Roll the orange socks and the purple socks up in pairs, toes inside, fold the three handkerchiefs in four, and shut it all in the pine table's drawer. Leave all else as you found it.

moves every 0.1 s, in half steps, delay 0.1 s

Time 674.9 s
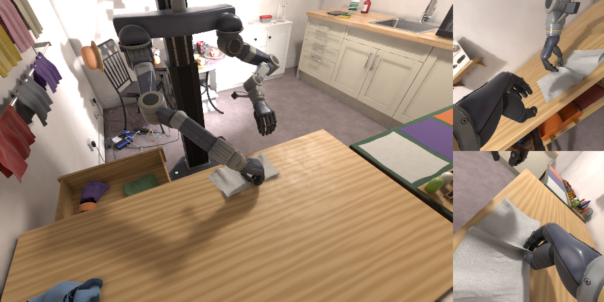C543 R522665388504600502594496534003t516540622i521557624m504558624r488556622l473557609e434598416 L538646439510591459477542588030t515476624i521431625m504431625r487430622l473429610e561614555

hold
R499504502m500499500
hold
hold
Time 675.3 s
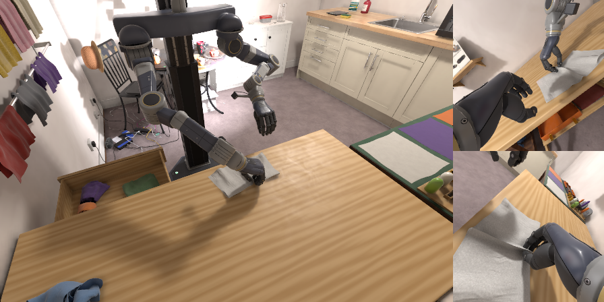C543 R522665388504600502594496534002t516540622i521557624m504558624r488555622l473557609e434598416 L538646439510591459477542588030t515476624i521431625m504431625r487430622l473429610e561614555

Ri499497499
R497502503
R497500503
R497498501t500503500i500497500
R497496501t500502500i500498500
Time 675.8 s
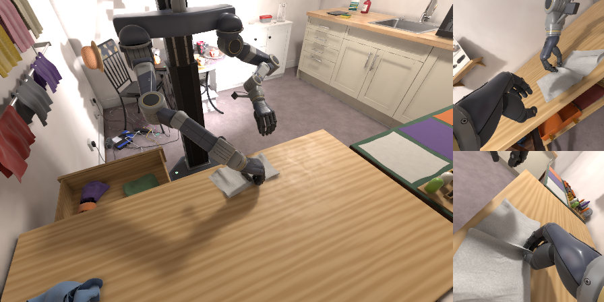C543 R522665388504600502594496534002t515540622i520557624m504558624r488555622l473557609e434598416 L538646439510591459477542588030t515476624i521431625m504431625r487430622l473429610e561614555

R497496501t500500501i500499500m500501500r500502500l500502500
R497494501t500494501i500504500m500504500r500506500l500506500
R496490505500498500500t500490502i500507501m500507501r500508499l499509500
R493490510499496502500i501506501m500504501r500507500l500507500
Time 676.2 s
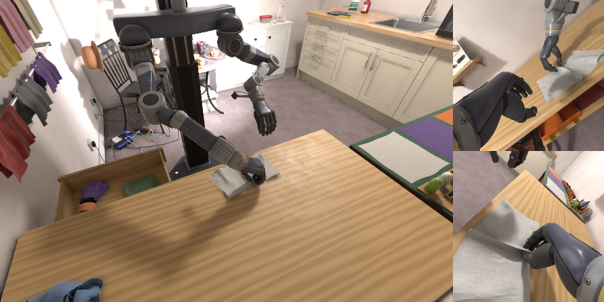C543 R522664388504600502594496534007t515537623i521559625m504560624r488558622l473560609e434598416 L538646439510591459477542588030t515476624i521431625m504431625r487430622l473429610e561614555

R490490513499494502500t500491501i500507501m500506501r500508500l500508500e492488494
R488492517499494502500t500496500i500503500m500503500r500504500l500504500
R488494517499494502500t500495500i500504500m500505500r500505500l500505500
R487496519500494500500t500498500m500502500r500502500l500502500
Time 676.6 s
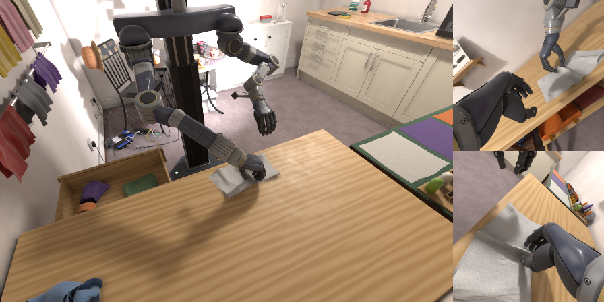C543 R520663391502600501592498538023t515528624i521566626m504566625r488566621l472569609e431596414 L538646439510591459477542588030t515476624i521431625m504431625r487430622l473429610e561614555

R487498520500494500500t500496500i500503500m500503500r500503500l500503500
R487500520499494502500t500497500i500503500m500503500r500503500l500503500
R487498520499494502500t500497500i500503500r500503500
R485498520499494502500t500497500i500503500m500503500r500503500l500503500
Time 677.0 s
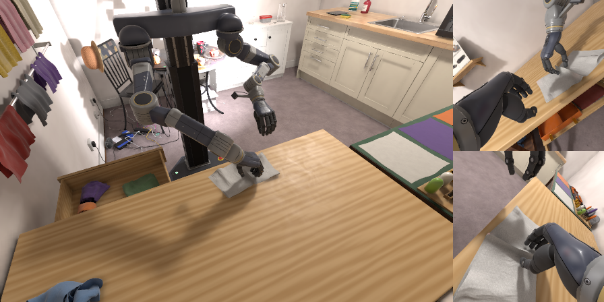C543 R518663395501600501591498542031t515524624i521570626m504570625r488570622l472572609e428596413 L538646439510591459477542588030t515476624i521431625m504431625r487430622l473429610e561614555

R486498518500494500500
R488498517500494500500
R493498512
hold
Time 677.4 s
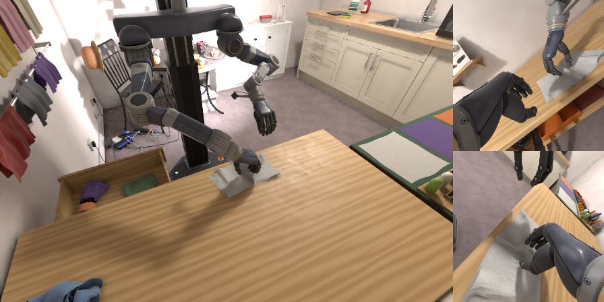C543 R516662398501600500589499546035t515522624i521572626m504572625r487573622l472575609e424596412 L538646439510591459477542588030t515476624i521431625m504431625r487430622l473429610e561614555

hold
hold
R497504501
R497510501
R497510501
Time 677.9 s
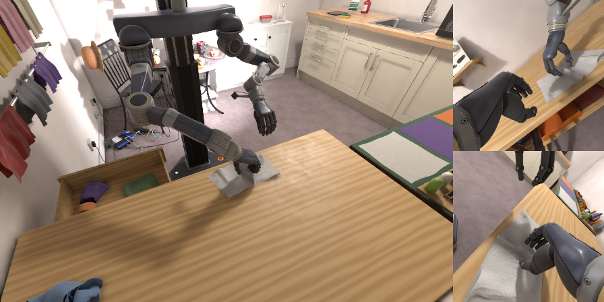C543 R516663399501600501589499546036t515522624i521572626m504572625r487573622l472575609e424596412 L538646439510591459477542588030t515476624i521431625m504431625r487430622l473429610e561614555

R499508502
R497506501
R497504501t500502500i500499500m500499500r500497500l500497500
R499504502t500502500m500498500r500499500l500499500
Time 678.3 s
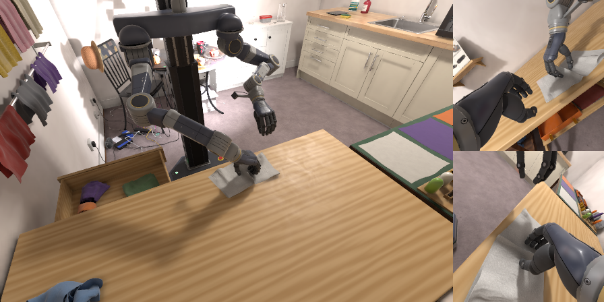C543 R516665399501600501589499546036t515521624i521572626m504572625r487573622l472575609e425597413 L538646439510591459477542588030t515476624i521431625m504431625r487430622l473429610e561614555

Rt500503500i500497500m500497500r500497500l500497500
R501504503t500505499m500499499r500495500l500495500
R501504503t501510498i500495499m500498499
R501504503501500498500t501513497i500494498m500498499r500496500l501496500
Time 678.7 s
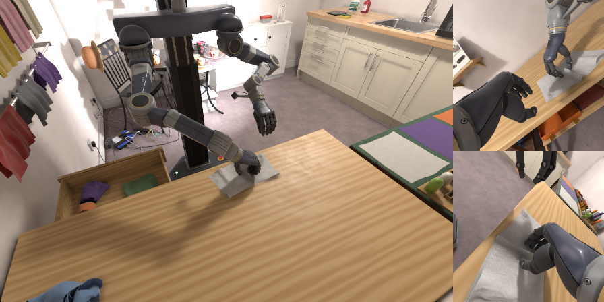C543 R516665399501600501589499546031t515523624i521569626m504570625r487568622l472570609e425597413 L538646439510591459477542588030t515476624i521431625m504431625r487430622l473429610e561614555

R501504503t501510498
Rm500498500r500498500l500498500
R501502503t500503500i500498500m500498500
R501502503501500498500
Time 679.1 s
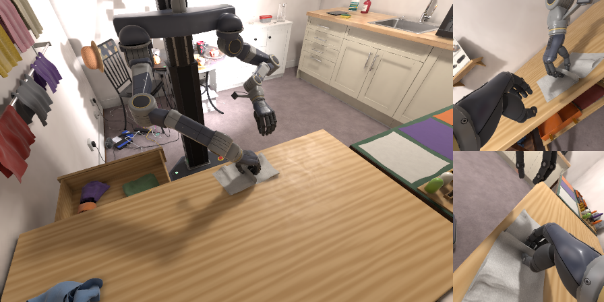C543 R517665399501600501589498546016t516534622i521564624m504567624r488565622l472567609e426598413 L538646439510591459477542588030t515476624i521431625m504431625r487430622l473429610e561615555

R501502503t500502500i500498500r500498500l500498500
Rt500503499i500498500m500499500r500498500e504496500
R501502503i500498500m500498500r500498500l500498500
R501502503t500502500i500498500l500498500
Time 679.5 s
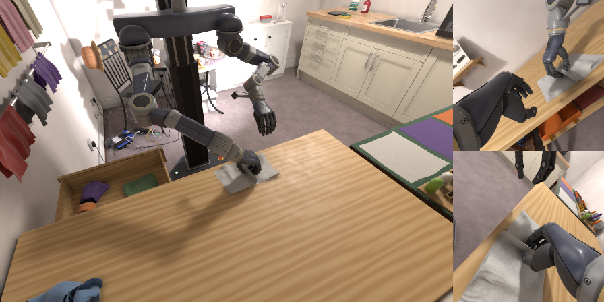C543 R518665399502600501589497546012t516537622i521562624m504565624r488563622l472565609e426598413 L538646439510591459477542588030t515476624i521431625m504431625r487430622l473429610e561615555

R500502504501500498500r500499500
R500502504t500502500i500499500r500498500l500498500
R501502503m500499501
R503502503i500499500
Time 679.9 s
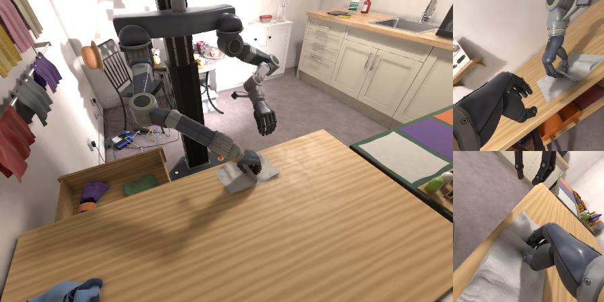C543 R518665400503600502589497546008t516538622i521560624m504564624r488561622l472563609e426598413 L538646439510591459477542588030t515476624i521431625m504431625r487430622l473429610e561615555

Rt500502500r500499500l500499500
R501502503501500498500i500499500m500499500r500499500
R501502503t500503500i500498500r500498500l500498500
R500502504m500499500
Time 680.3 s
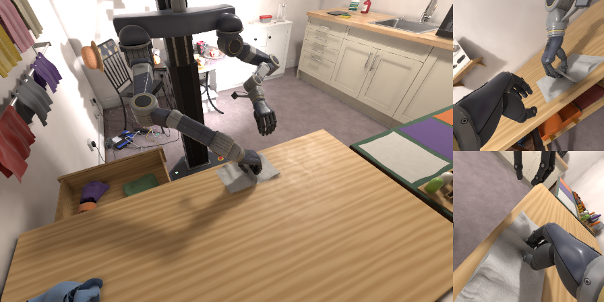C543 R519665400504600502589496546006t516539622i521559624m504562624r488560622l472561609e427598414 L538646439510591459477542588030t515476624i521431625m504431625r487430622l473429610e561615555

R500502504
Rt500503499i500498500m500498500r500499500l501499500
Rt500503499i500498500r500498500l501499500
hold
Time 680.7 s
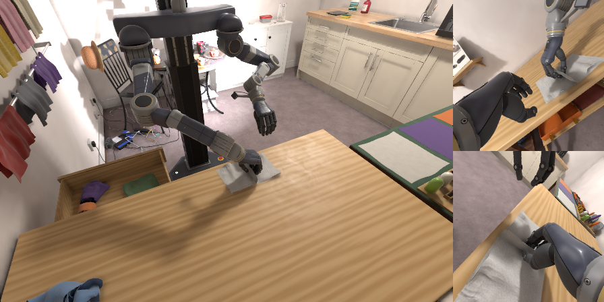C543 R520665400504600502589496546004t516540622i521557624m504561624r488558622l472560609e427598414 L538646439510591459477542588030t515476624i521431625m504431625r487430622l473429610e561615555

Rt500503499m500498500l500499500
Rt500504499i500498499l500499500
hold
Rr500499500l500499500
Ri500498500
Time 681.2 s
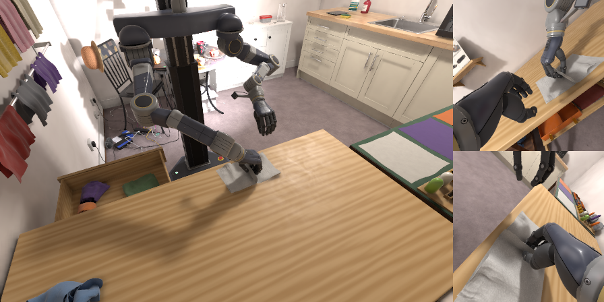C543 R520665400504600502589496546003t516540622i521557624m504560624r488556622l473558609e427598414 L538646439510591459477542588030t515476624i521431625m504431625r487430622l473429610e561615555

R497502501
R497494501
R497486501m500498500l500499500
R497478501t500504499i500497499
R497472501r500499500
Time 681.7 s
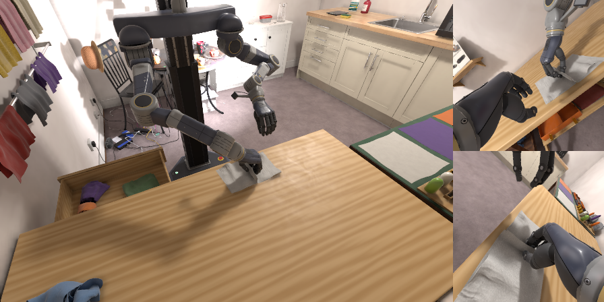C543 R520664400504600502589496546001t516541622i521557624m504559624r488556622l473558609e427598414 L538646439510591459477542588030t515476624i521431625m504431625r487430622l473429610e561615555

R497470503m500499500l500499500
R497470503t500504499
R497470501r500499500
R498468499i499496499m500498499e500480496
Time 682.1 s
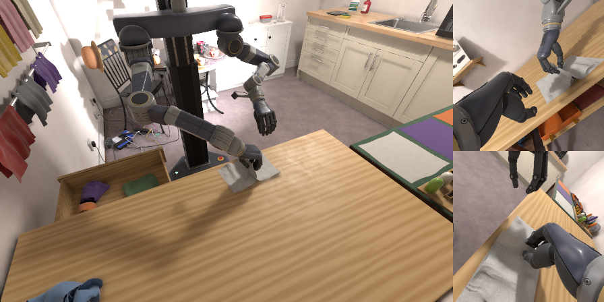C543 R520658401504600502589496546001t516541622i521556624m504558625r488555622l472556609e426595412 L538646439510591459477542588030t515476624i521431625m504431625r487430622l473429610e561615555

R497466501r500499500l500499500e498478495
R497464503501502498500t501505498e492482494
R494462504r500499500e492486494
R495458502501502498500e492480494
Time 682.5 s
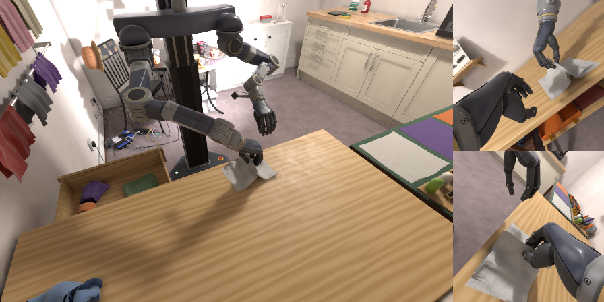C543 R520651401504600502589495546000t515541622i520556625m504557624r488554622l472556609e424591411 L538646439510591459477542588030t515476624i521431625m504431625r487430622l473429610e561614555

R494456504
R494454504501502498500
R494454504501504498500
R493456506
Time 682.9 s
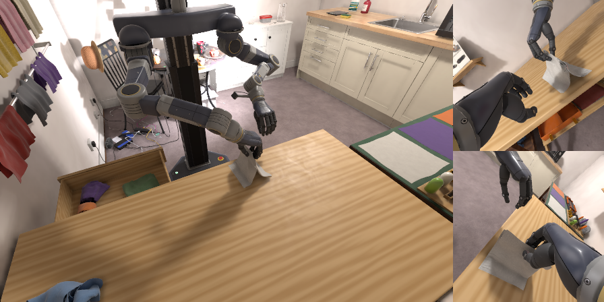C543 R519642401505600503589494544000t516542622i520556625m504557624r488554622l472555609e422586410 L538646439510591459477542588030t515476624i521431625m504431625r487430622l473429610e560614555

R493458506500502500500
R494458504501502498500e495474496
R494462504501504498500
R494468504
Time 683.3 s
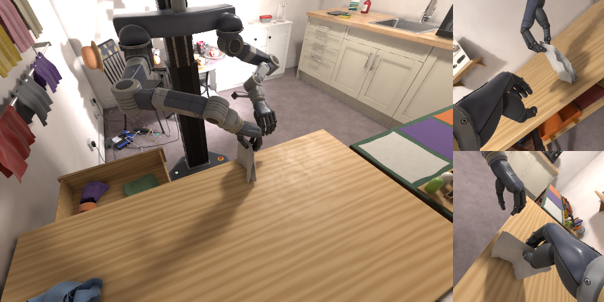C543 R518632402506600503590493542000t516542622i520556625m504557624r488554622l472555609e419581409 L538646439510591459477542588030t515476624i521431625m504431625r487430622l473429610e560614555

R496480505
R497492501
hold
hold
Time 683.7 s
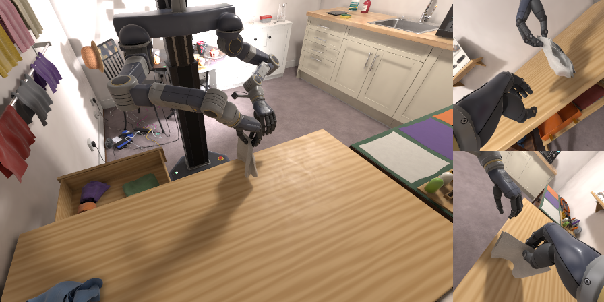C543 R518628402506600503591493541000t516542622i520556625m504557624r488554622l472555609e418579408 L538646439510591459477542588030t515476624i521431625m504431625r487430622l473429610e560614555

hold
hold
hold
hold
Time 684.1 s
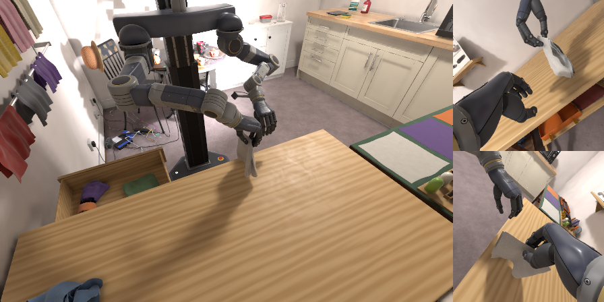C543 R518628402506600503591493541000t516542622i520556625m504557624r488554622l472555609e418579408 L538646439510591459477542588030t515476624i521431625m504431625r487430622l473429610e560614555

hold
hold
hold
hold
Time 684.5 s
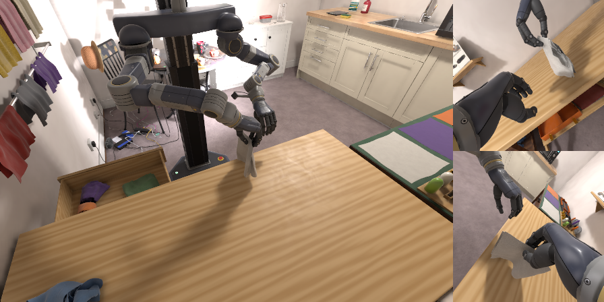C543 R518628402506600503591493541000t516542622i520556625m504557624r488554622l472555609e418579408 L538646439510591459477542588030t515476624i521431625m504431625r487430622l473429610e560614555

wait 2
R474498508500504500500
R453500517501508498500
R444500519501510498500
R443500521501510498500e433492499
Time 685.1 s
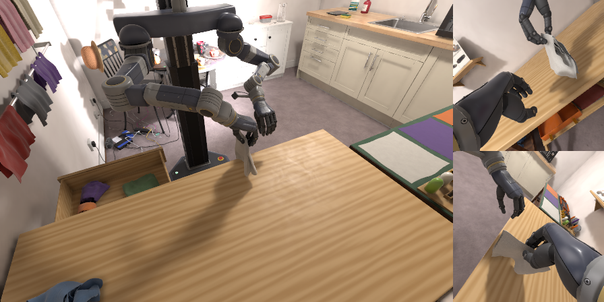C543 R513628404507600503592493538000t516542622i520556625m504557624r488554622l472555609e412579408 L538646439510591459477542588030t515476624i521431625m504431625r487430622l473429610e560614555

R445502520500510500500
R447502521500510500500
R447500521500510500500
R445500520501510498500
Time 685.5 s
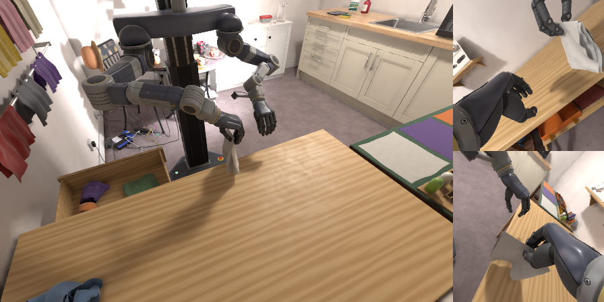C543 R502629408508600502595492531000t516542622i520556625m504557624r488554622l472555609e397577408 L538646439510591459477542588030t515476624i521431625m504431625r487430622l473429610e561614555

R445502520501510498500e442490512
R447502521502510501500
R447500521502510501500
R447500521500508500500
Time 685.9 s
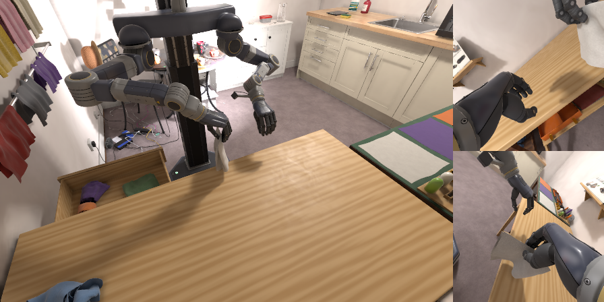C543 R490629412509600502597491523000t516542622i520556625m504557624r488554622l472555609e384575411 L538646439510591459477542588030t515476624i521431625m504431625r487430622l473429610e560614555

R445502520500508500500
R445502520500510500500e445488526
R447500521501510498500e443486530
R447500521501510498500
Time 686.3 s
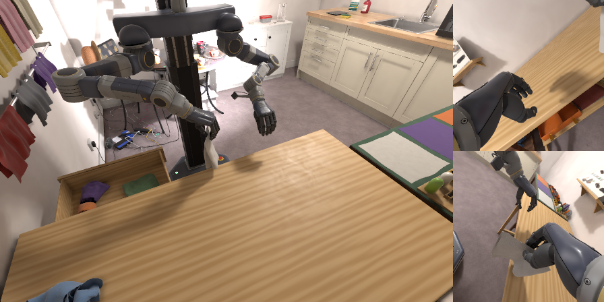C543 R478629417509600502598491516000t516542622i520556625m504557624r488554622l472555609e372573417 L538646439510591459477542588030t515476624i521431625m504431625r487430622l473429610e561614555

R447502521500510500500
R447502521500510500500
R447502521500510500500
R447500521500510500500
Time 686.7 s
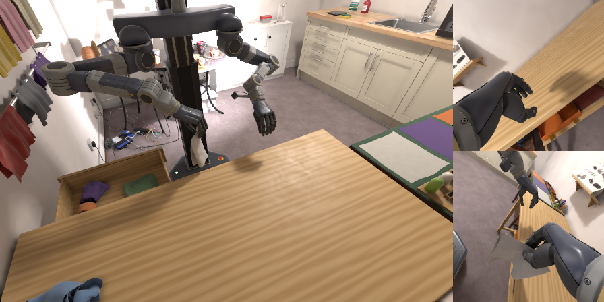C543 R467630421510599501599490508000t516542622i520556625m504557624r488554622l472555609e360572425 L538646439510591459477542588030t515476624i521431625m504431625r487430622l473429610e561615555

R448500519500510500500e450492548
R451502518500508500500e457494549
R470502513e476498529
R491500505502502501500
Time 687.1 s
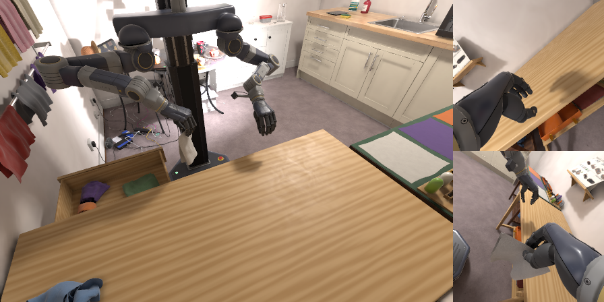C543 R456630425511599500599489501000t516542622i520556625m504557624r488554622l472555609e349570436 L538646439510591459477542588030t515476624i521431625m504431625r487430622l473429610e561615555

R500498500
R500500500500500500500
hold
hold
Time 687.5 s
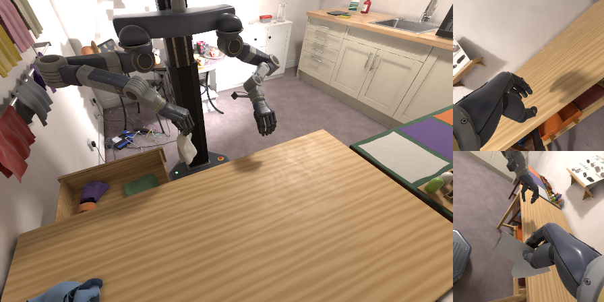C543 R455630425511599500599489500000t516542622i520556625m504557624r488554622l472555609e348571437 L538646439510591459477542588030t515476624i521431625m504431625r487430622l473429610e561615555

B501501497
B503502490
B507503480
B510505470
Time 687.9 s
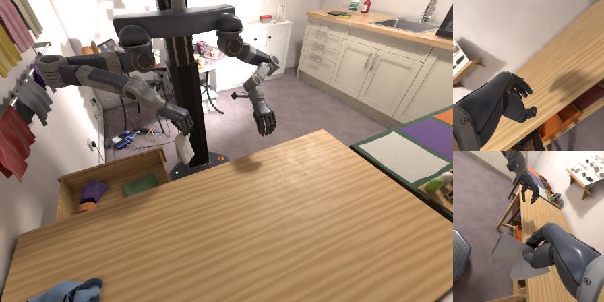C543 R454630425511599500599489499000t516542622i520556625m504557624r488554622l472555609e348571438 L537646438510591459478542588030t515476624i521431625m504431625r487430622l473429610e562615553

R500500500 B513507461
B515508453
B518509445
B520511439
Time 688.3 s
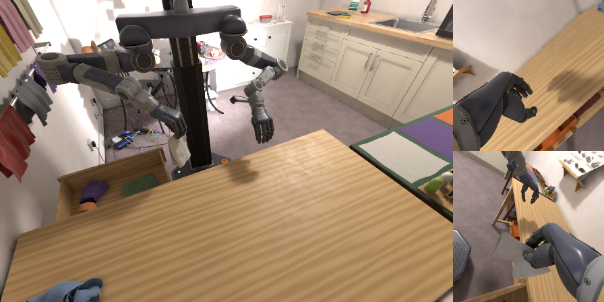C543 R448630421511599499599489488000t516542622i520556625m504557624r488554622l472555609e343571446 L532646424505591458488542590030t515476624i521431625m504431625r487430622l473429610e569615536

B522512433
B523512428
B525512424
B526512422
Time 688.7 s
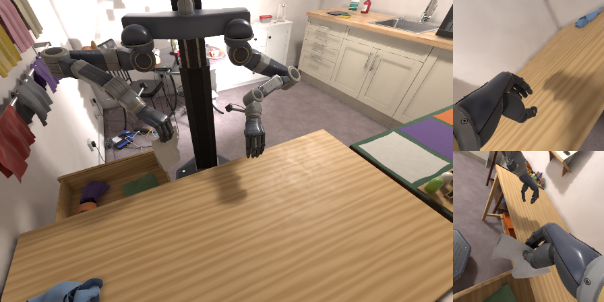C543 R435630416510599497594489468000t516542622i520556625m504557624r488554622l472555609e338571461 L518646402497591458507542590030t515476624i521431625m504431625r487430622l473429610e578615504

B526513421
B526513420
B526513421
B526512423
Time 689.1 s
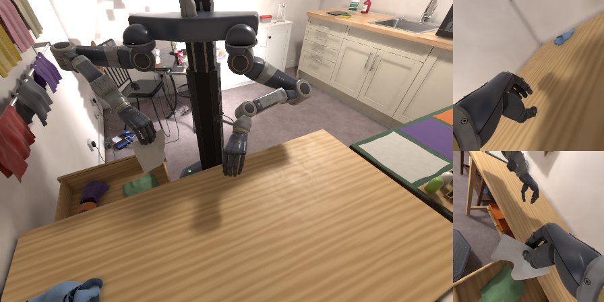C543 R419630413509599494584489446000t516542622i520556625m504557624r488554622l472555609e336571481 L497646380487591460528542586030t515476624i521431625m504431625r487430622l473429610e579615464

B524512426
B523512430
B521511436
B519509443
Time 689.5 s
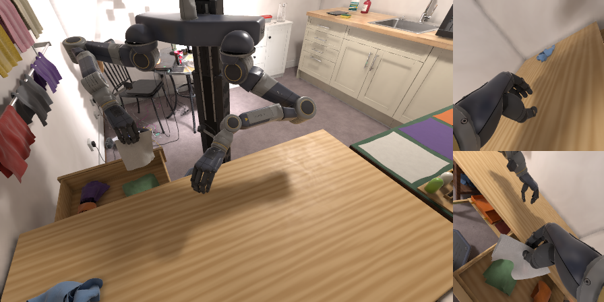C543 R404630414508599493569489429000t516542622i520556625m504557624r488554622l472555609e338571499 L472646364478591464547542577030t515476624i521431625m504431625r487430622l473429610e571615428

B516508450
B514507457
B511506466
B508505475
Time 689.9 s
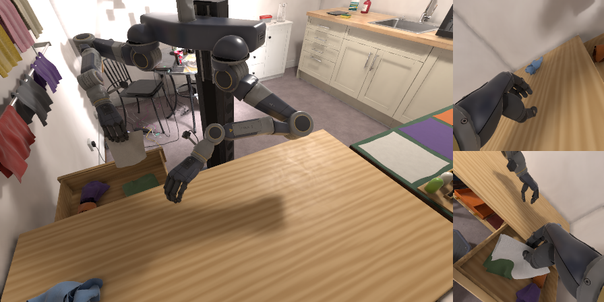C543 R394630417506599491557489419000t516542622i520556625m504557624r488553622l472555609e342571511 L453646357472591468559542569030t515476624i521431625m504431625r487430622l473429610e561615404

B505503485
B502501494
hold
hold
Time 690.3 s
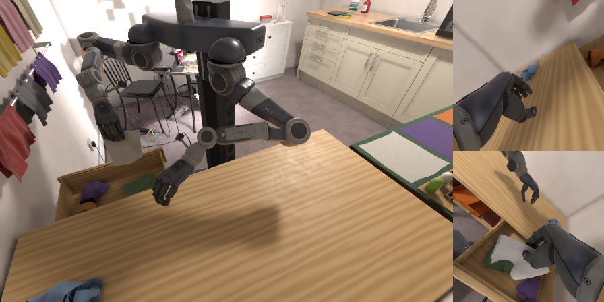C543 R391630418506599491553489416000t516542622i520556625m504557624r488553622l472555609e344571515 L446646355471591470562542566030t515476624i521431625m504431625r487430622l473429610e557615397

hold
hold
hold
hold
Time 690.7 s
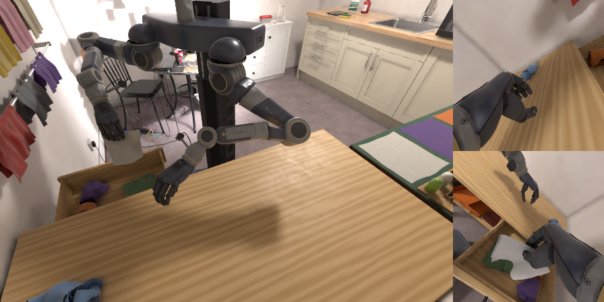C543 R391630418506599491553489416000t516542622i520556625m504557624r488553622l472555609e344571515 L447646355471591469562542566030t515476624i521431625m504431625r487430622l473429610e557615397

hold
hold
hold
hold
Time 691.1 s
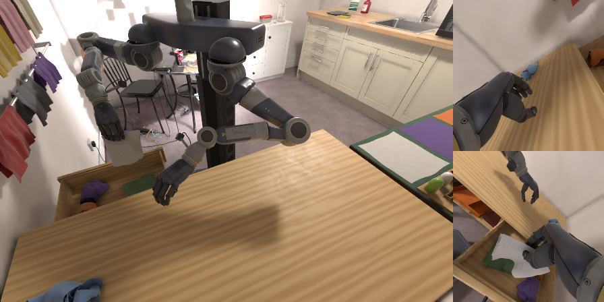C543 R391630418506599491553489416000t516542622i520556625m504557624r488553622l472555609e344571515 L447646355471591469562542566030t515476624i521431625m504431625r487430622l473429610e557615397

hold
hold
hold
hold
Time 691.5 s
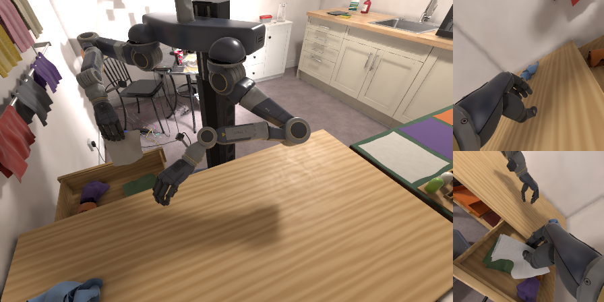C543 R391630418506599491553489416000t516542622i520556625m504557624r488553622l472555609e344571515 L446646355471591469562542566030t515476624i521431625m504431625r487430622l473429610e557615397

hold
hold
hold
hold
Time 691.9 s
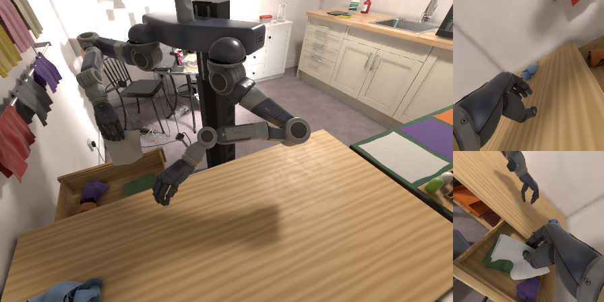C543 R391630418506599491553489416000t516542622i520556625m504557624r488553622l472555609e344571515 L447646355471591469562542566030t515476624i521431625m504431625r487430622l473429610e557615397

hold
hold
hold
hold
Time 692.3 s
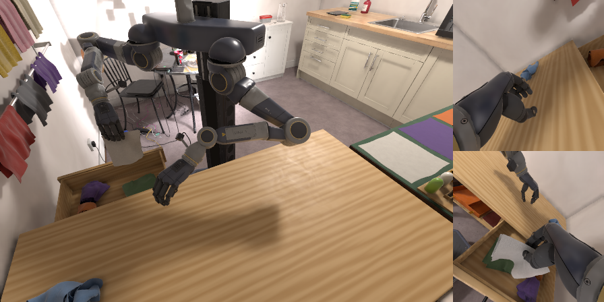C543 R391630418506599491553489416000t516542622i520556625m504557624r488553622l472555609e344571515 L447646355471591469562542566030t515476624i521431625m504431625r487430622l473429610e557615397

hold
hold
hold
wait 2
R501520504
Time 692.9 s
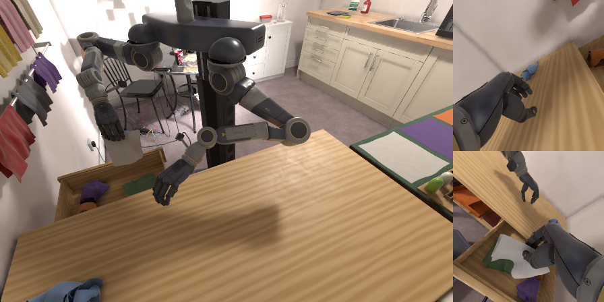C543 R391630418506599491553489416000t516542622i520556625m504557624r488553622l472555609e344571515 L447646355471591469562542566030t515476624i521431625m504431625r487430622l473429610e557615397

R498542508501498502500
R498554511501496502500
R497560514504496502500e496524498
R497562514e499520498
